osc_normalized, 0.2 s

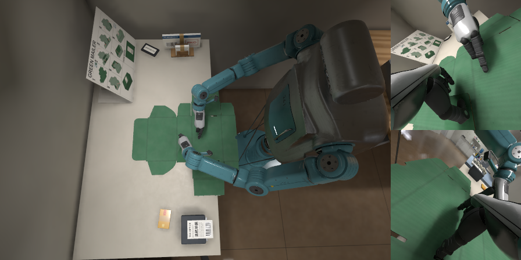R 453 -56 12, 0 1 -100, 9 100 1, 74, tips 15 -13 123, 15 106 123, 6 44 75. L 533 54 19, 3 -6 -100, -47 88 -7, 29, tips 18 -16 107, 16 -77 107, 6 -44 75. Base. Camera 520 364 1218, -3 -32 -95, -100 2 3

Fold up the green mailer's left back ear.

[0.000, 0.000, 0.000, 0.000, 0.000, 0.000, -0.21, 0.000, 0.008, -0.005, 0.000, 0.000, 0.000, 0.000, 0.000, 0.000, -0.001, -0.022, -0.070, 0.000, 0.000, 0.000, 0.37, -0.008, 0.005, 0.002, 0.000, 0.000, 0.000, 0.000, 0.000, 0.000, 0.000, 0.000, 0.000]
